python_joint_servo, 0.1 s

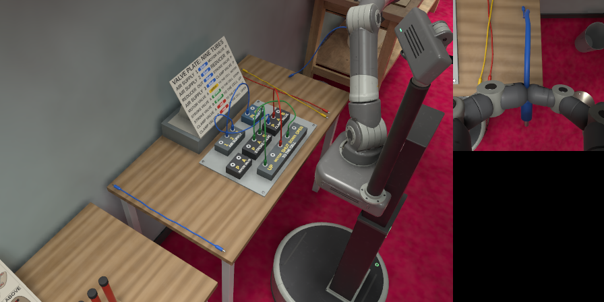R joints 40 34 -48 81 27 88 -30, 374 -582 1253, 45 -6 -89, -4 -100 5, 0, tips 0 -13 158, 30 95 176, 0 8 161, -30 95 177. Torso joints 861. Base. Camera -164 1181 2344, 39 -55 -74, -81 -58 0
arm.servo_j([0.690, 0.590, -0.846, 1.407, 0.480, 1.539, -0.523])
arm.gripper.move(0.000)
arm.move_thumb(0.000, -0.013, 0.158)
arm.move_index(0.030, 0.095, 0.176)
arm.move_middle(0.000, 0.008, 0.161)
arm.move_ring(-0.030, 0.095, 0.177)
torso.move(0.861)
base.move(0.000, 0.000, 0.000)

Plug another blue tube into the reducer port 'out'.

arm.servo_j([0.600, 0.481, -0.843, 1.530, 0.558, 1.464, -0.481])
arm.move_thumb(0.000, 0.005, 0.145)
arm.move_index(0.030, 0.094, 0.176)
arm.move_middle(0.000, -0.021, 0.139)
arm.move_ring(-0.030, 0.094, 0.177)
